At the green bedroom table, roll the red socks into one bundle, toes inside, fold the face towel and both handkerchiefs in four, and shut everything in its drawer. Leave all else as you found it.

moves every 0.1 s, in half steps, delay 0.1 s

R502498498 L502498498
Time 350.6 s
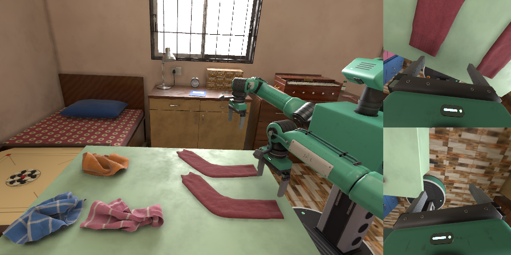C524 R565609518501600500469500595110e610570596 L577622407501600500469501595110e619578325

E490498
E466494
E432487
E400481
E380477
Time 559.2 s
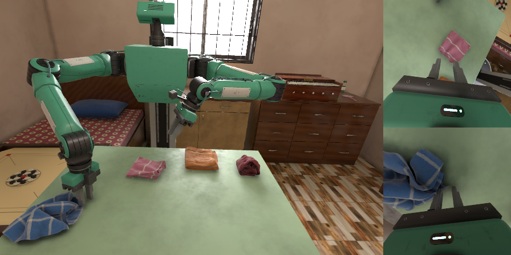C524 R413634391499600497534503594024e359538457 L483590436451587491467491594033e591549484

R496502494
R496502494498500500494
R496502492496500502500
R498500496496500502494
R498500496496500500494
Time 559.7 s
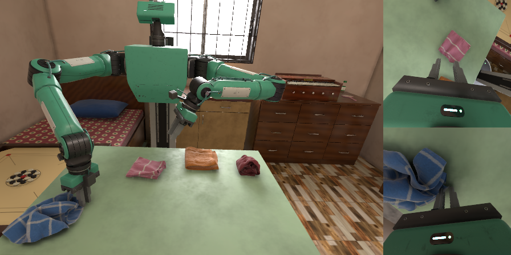C524 R412634389498600495534506594002e360538457 L483590436451587491467491594033e591549484

R498500498498500500495
hold
hold
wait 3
R500490506504500498500
R502480508506500498500
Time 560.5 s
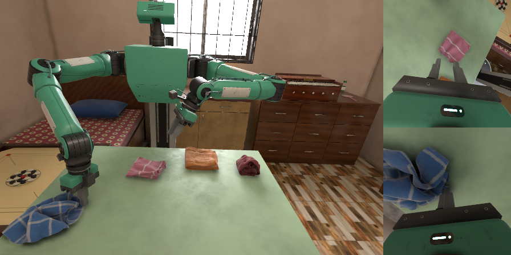C524 R412633389498600495534506594000e360538457 L483590436451587491467491594033e591549484

R504474508508500496500
R506472508508498496500
R506466506506498498500
R508460506502496500500
R510456506500496500500
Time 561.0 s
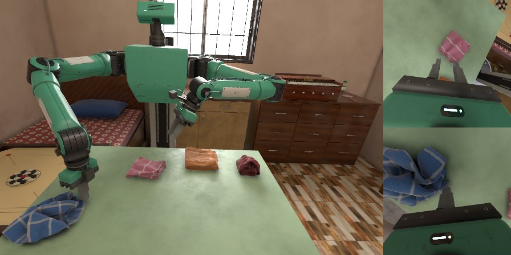C524 R413627390500600500533500595000e359535457 L483590436451587491467491594033e591549484

R510458506500496500500
R506474504
hold
R498498502
hold
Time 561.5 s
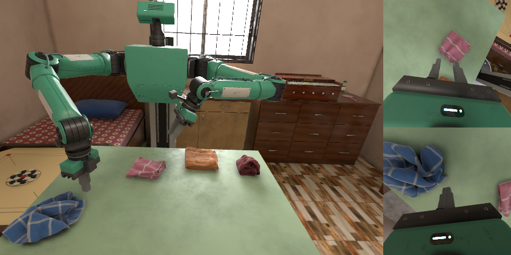C524 R415620391500600500530500595000e359532457 L483590436451587491467491594033e591549484

hold
hold
hold
R498498504
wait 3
R498498504500500500521
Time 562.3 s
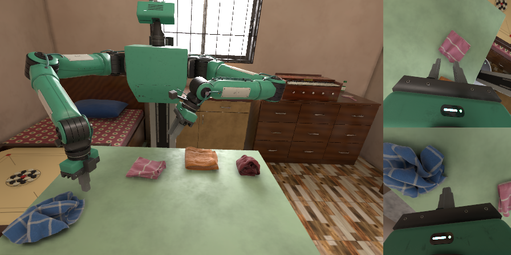C524 R415620391500600500530500595000e359532457 L483590436451587491467491594033e591549484

R496498506500500500540
R494498506500500500532
R496498506
hold
R498498504
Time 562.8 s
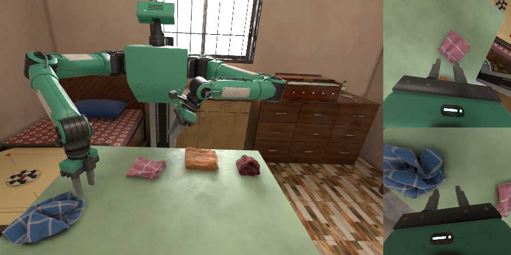C524 R414620392500600500530500595042e358532458 L483590436451587491467491594033e591549484

Re506498498
hold
hold
R498502502498492500500
R494504502498484500500
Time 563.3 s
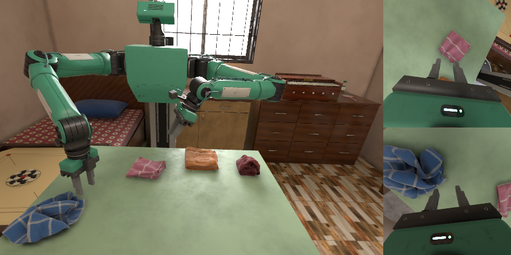C524 R414620392500600500528500596042e358531458 L483590436451587491467491594033e591549484

R492504502498480500500
R494504502500480500500
R494504502500482500500
R494504502498482500500
R494504502498480500500
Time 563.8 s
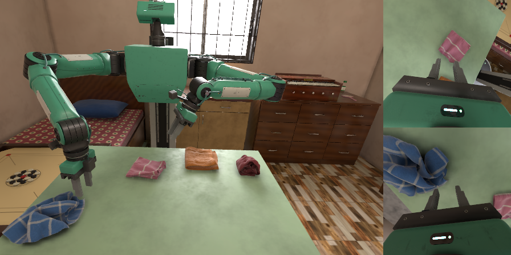C524 R412622392500600499512501599042e356532458 L483590436451587491467491594033e591549484

R494504502498478500503
R490508502498474500500
R490512502498470500500
R492526504500478500500
R498538502
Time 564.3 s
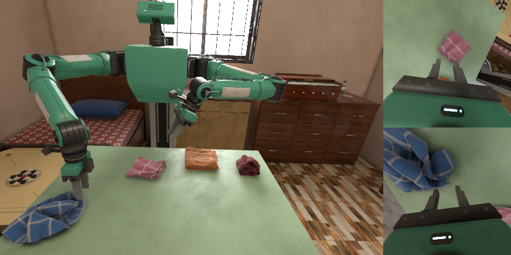C524 R410626392500600498489502599045e355535458 L483590436451587491467491594033e591549484

R500546502
R500542500498500500496
R498526500
R500508500498500500493
R500502498
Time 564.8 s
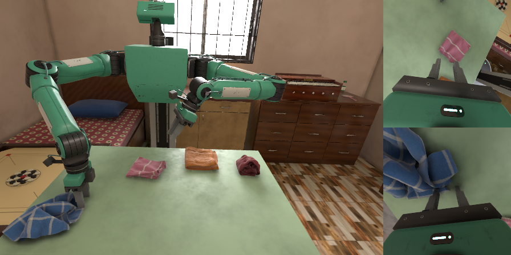C524 R410634392500600497489503599037e356540458 L483590436451587491467491594033e591549484

R500500498500500500496
R500500496
R500500496500500500496
R500500496
R500500498498500498494
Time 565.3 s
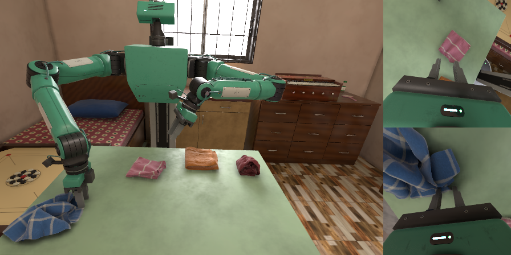C524 R411634390500600497489503599029e357540457 L483590436451587491467491594033e591549484

R500500498
R500500498500500500497
R502500498500500500500
R502500498498500500495
R500500498
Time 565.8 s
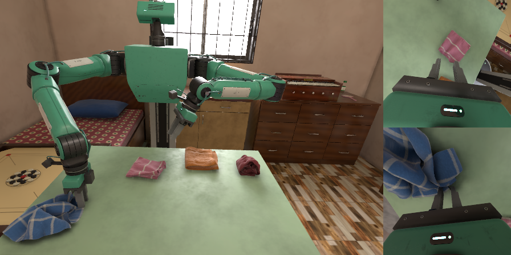C524 R411634389500600496488504599015e358540457 L483590436451587491467491594033e591549484

R500500498498500500497
R500500496
R498500496498500500494
R498500498498500500494
R498500500498502498495
